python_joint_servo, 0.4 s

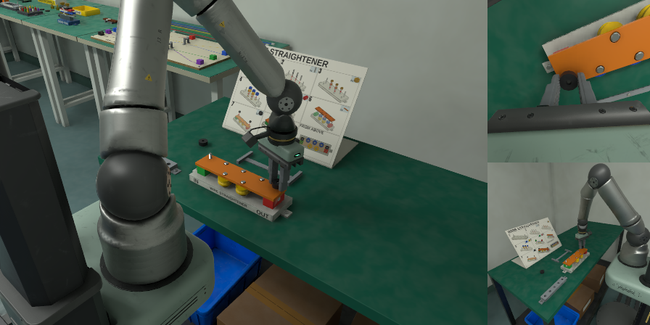R joints -43 35 -56 131 50 39 145, 415 -30 74, 0 0 -100, 26 96 0, 27. Torso joints 483. Base. Camera -244 -451 627, 66 53 -54, 63 -77 1
arm.servo_j([-0.751, 0.615, -0.978, 2.281, 0.866, 0.683, 2.539])
arm.gripper.move(0.027)
torso.move(0.483)
base.move(0.000, 0.000, 0.000)

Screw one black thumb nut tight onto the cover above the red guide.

arm.servo_j([-0.753, 0.617, -0.980, 2.281, 0.867, 0.684, 2.553])
arm.gripper.move(0.038)
